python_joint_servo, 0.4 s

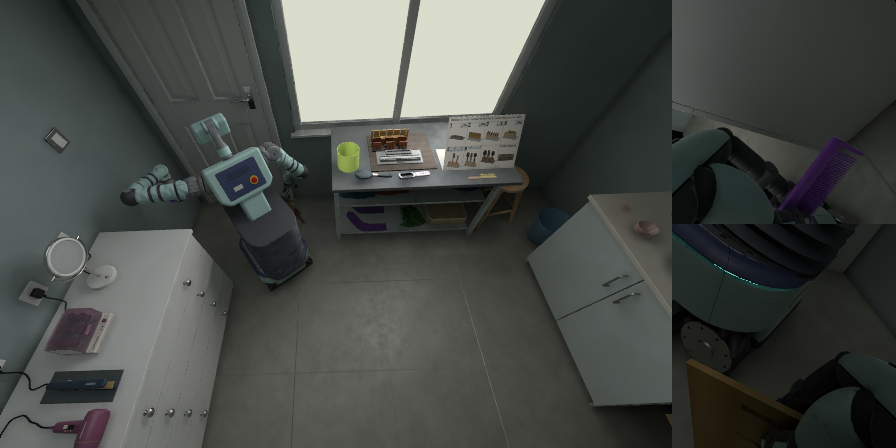R joints 14 36 -17 74 89 -71 -76, 291 -315 234, -19 -14 -97, 1 99 -15, 0, tips 12 34 104, 18 45 106, 3 47 105. L joints 67 101 -50 125 148 -116 -124, 412 350 634, 6 -24 -97, 91 -38 15, 0, tips 13 -31 104, 18 -41 105, 3 -42 105. Torso joints 9. Base. Camera -1147 208 1996, 47 -32 -82, -61 -80 -4
right.servo_j([0.245, 0.628, -0.288, 1.298, 1.547, -1.233, -1.331])
right.gripper.move(0.000)
right.move_thumb(0.012, 0.034, 0.104)
right.move_index(0.018, 0.045, 0.106)
right.move_middle(0.003, 0.047, 0.105)
left.servo_j([1.175, 1.754, -0.877, 2.175, 2.579, -2.033, -2.167])
left.gripper.move(0.000)
left.move_thumb(0.013, -0.031, 0.104)
left.move_index(0.018, -0.041, 0.105)
left.move_middle(0.003, -0.042, 0.105)
torso.move(0.009)
base.move(0.000, 0.000, 0.000)

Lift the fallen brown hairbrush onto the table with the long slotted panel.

right.servo_j([0.250, 0.625, -0.290, 1.289, 1.544, -1.230, -1.335])
right.move_thumb(0.015, 0.054, 0.095)
right.move_index(0.017, 0.033, 0.101)
right.move_middle(0.004, 0.040, 0.102)
left.move_thumb(0.015, -0.044, 0.099)
left.move_index(0.017, -0.036, 0.104)
left.move_middle(0.004, -0.039, 0.103)
